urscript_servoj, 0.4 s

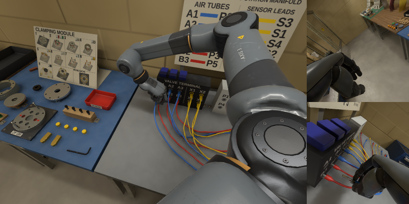R joints 83 67 -99 84 -85 102 -4, 484 -324 111, 5 -5 -100, -81 -58 -1, 8, tips 16 36 123, 25 59 125, 6 61 124, -14 43 56. L joints 117 146 -66 109 -94 111 -155, 246 524 510, 0 1 -100, -68 -73 -1, 22, tips 16 -28 124, 25 -66 124, 6 -66 124, -13 -40 66. Torso joints 716. Base. Head -35 48. Camera 115 -45 609, 55 -38 -74, -57 -82 0
servoj([1.4455, 1.1707, -1.7345, 1.4657, -1.4798, 1.7748, -0.0692]) # right
rq_move(235) # right
set_thumb([0.016, 0.036, 0.123]) # right
set_index([0.025, 0.059, 0.125]) # right
set_middle([0.006, 0.061, 0.124]) # right
set_ring([-0.014, 0.043, 0.056]) # right
servoj([2.0418, 2.5422, -1.1463, 1.8968, -1.6382, 1.9348, -2.7008]) # left
rq_move(197) # left
set_thumb([0.016, -0.028, 0.124]) # left
set_index([0.025, -0.066, 0.124]) # left
set_middle([0.006, -0.066, 0.124]) # left
set_ring([-0.013, -0.040, 0.066]) # left
set_torso([0.716])
set_base([0.000, 0.000, 0.0000])
set_head([-0.6099, 0.8388])

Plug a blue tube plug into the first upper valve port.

servoj([1.4478, 1.1562, -1.7398, 1.3489, -1.5179, 1.7754, -0.1792]) # right
rq_move(255) # right
set_thumb([0.019, 0.057, 0.115]) # right
set_index([0.024, 0.047, 0.120]) # right
set_middle([0.006, 0.051, 0.120]) # right
set_ring([-0.013, 0.043, 0.056]) # right
rq_move(196) # left
set_middle([0.006, -0.066, 0.125]) # left
set_base([0.000, 0.000, -0.0002])
